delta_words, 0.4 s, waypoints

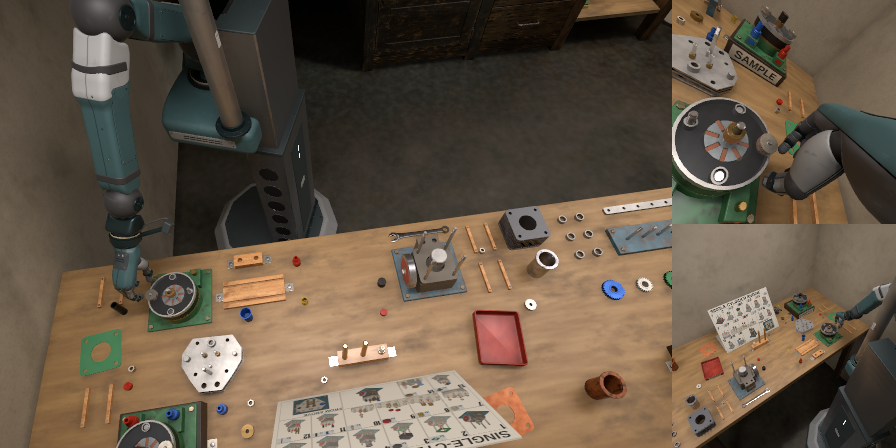R -473 928 350, 0 100 -2, -25 -2 -97, 18, tips 15 23 124, 15 70 125, 6 43 75. Base. Camera 1014, -1 87 49, 100 1 0

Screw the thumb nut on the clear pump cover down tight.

R right 20 up 1 near 18 ccw 2 open 1t501499500i500501500m500500500 B500500500
